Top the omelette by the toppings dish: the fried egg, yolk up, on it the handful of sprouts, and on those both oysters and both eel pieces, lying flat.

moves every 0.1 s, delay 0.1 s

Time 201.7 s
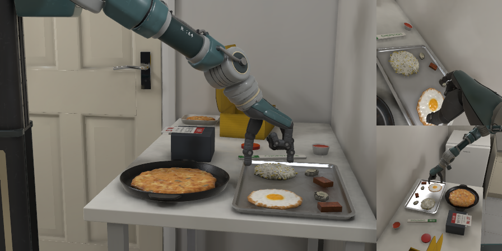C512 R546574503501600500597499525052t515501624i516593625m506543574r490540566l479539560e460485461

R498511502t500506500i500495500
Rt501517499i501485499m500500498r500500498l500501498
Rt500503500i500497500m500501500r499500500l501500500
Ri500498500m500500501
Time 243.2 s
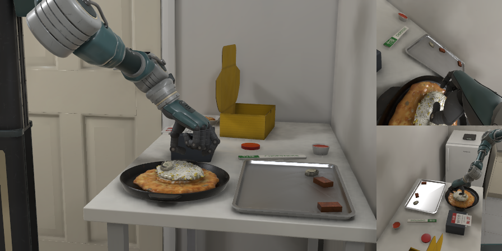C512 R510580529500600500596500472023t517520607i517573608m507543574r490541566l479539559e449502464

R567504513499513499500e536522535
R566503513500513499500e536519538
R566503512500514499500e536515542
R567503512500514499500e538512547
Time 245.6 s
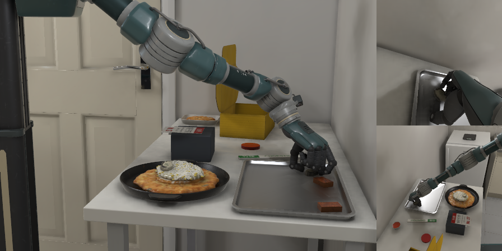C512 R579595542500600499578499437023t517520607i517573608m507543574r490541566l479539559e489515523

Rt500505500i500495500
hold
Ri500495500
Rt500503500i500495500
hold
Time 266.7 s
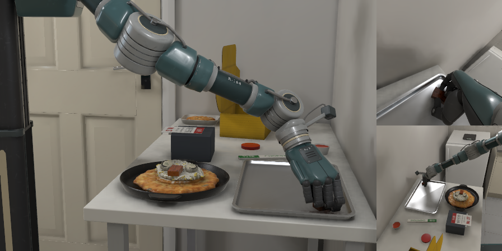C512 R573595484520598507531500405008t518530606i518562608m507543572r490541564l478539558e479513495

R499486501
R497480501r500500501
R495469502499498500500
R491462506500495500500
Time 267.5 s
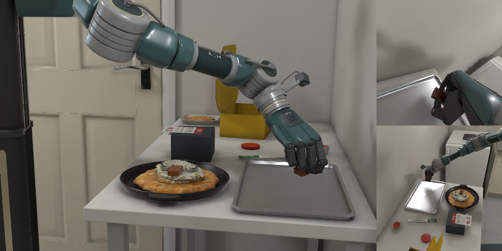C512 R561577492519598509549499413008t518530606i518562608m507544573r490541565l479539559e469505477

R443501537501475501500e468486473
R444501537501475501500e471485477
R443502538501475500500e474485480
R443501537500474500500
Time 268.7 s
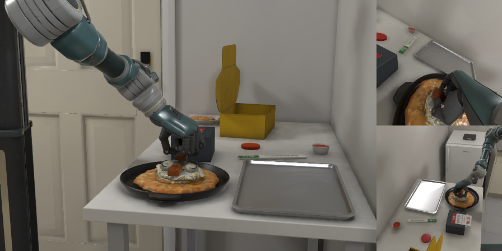C512 R499582533504598520598499481008t518530606i518562608m507544573r490541565l479539559e443497460

R499510501
hold
R499500501
hold
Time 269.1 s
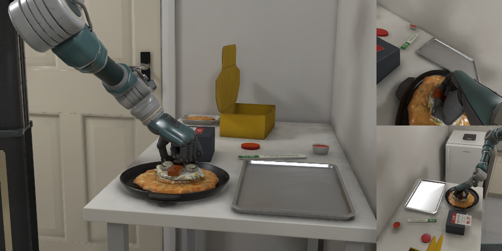C512 R499586533504598520598500481008t518530606i518562608m507544573r490541565l479539559e443500461

Rt499500500
Rt499499500i500501500m500500501
Rt499497500i499505500r500500501
Rt499495500i499507499m499500502l500500501
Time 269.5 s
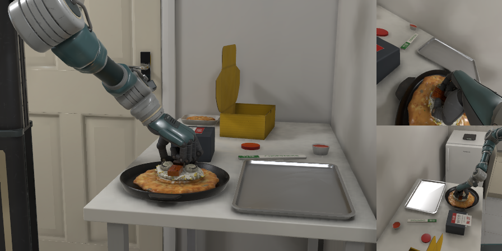C512 R499586533504598520598500481009t517529606i518563608m507544573r490541565l479539559e443500461

Rt500496500
Ri500503500
R500499501
R500495501
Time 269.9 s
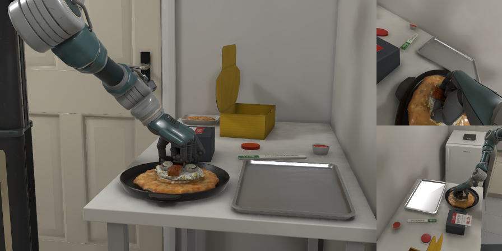C512 R499586533504598520598500481017t517524606i517569608m506543575r490541566l479539560e443500461

R499490501
R499482501
R499475499t499497500i499503500
R501466492t498492501i498508500
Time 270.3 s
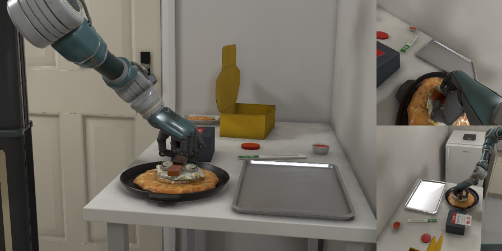C512 R499581533504598520598499481017t517524606i517569608m506544575r490541566l479539560e443498460

R503462483i499508500
R506466470
R508475459t500498500
R510482452
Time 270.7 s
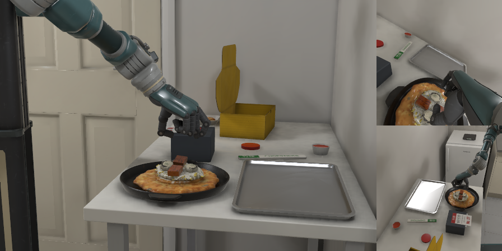C512 R501567524504598520598499481029t515517607i516578608m506544575r490541566l479539560e440485455

R511486450
R511487450
R510487451
R509487454
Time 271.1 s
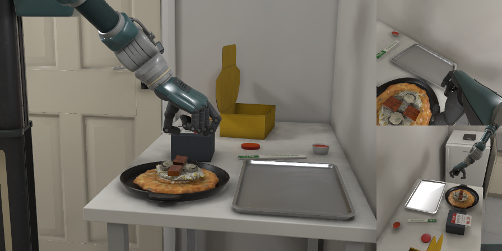C512 R505561503504598520598499482030t516516607i516578608m506544575r490541566l479539560e434466450

R508489460
R506492470
R504495480
R501497490
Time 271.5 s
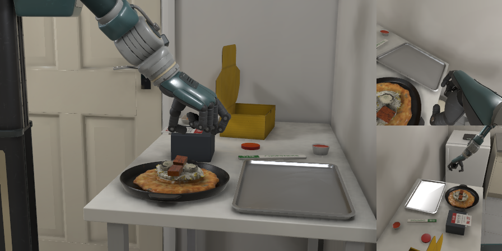C512 R509557488504598520598499482030t516516607i516578608m506544575r490541566l479539560e430456450

R500498497
hold
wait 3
R499500502
R499501502
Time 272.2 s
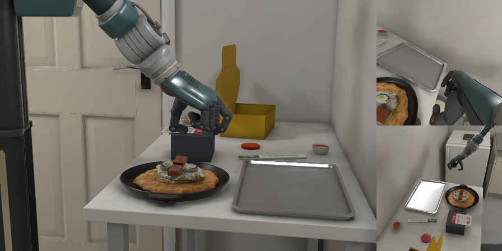C512 R509557486504598520598499482030t516516607i516578608m506544575r490541566l479539560e430454450

hold
hold
hold
R499499501
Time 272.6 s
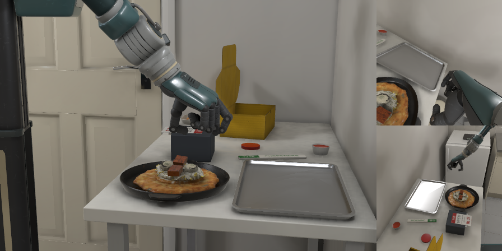C512 R509557486504598520598499481030t516516607i516578608m506544575r490541566l479539560e430455450

hold
hold
hold
hold
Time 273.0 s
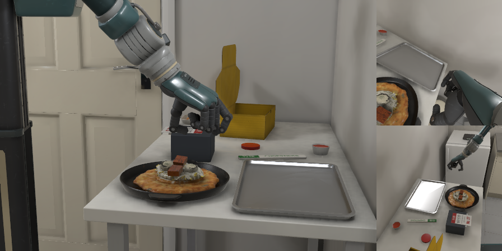C512 R509557486504598520598499482030t516516607i516578608m506544575r490541566l479539560e430455450

hold
hold
hold
hold
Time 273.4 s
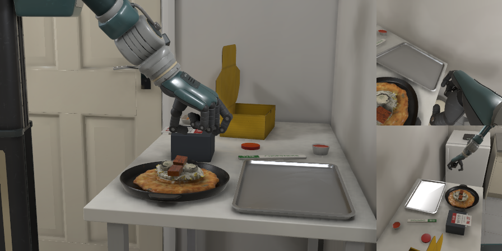C512 R509557486504598520598499482030t516516607i516578608m506544575r490541566l479539560e430455450

done
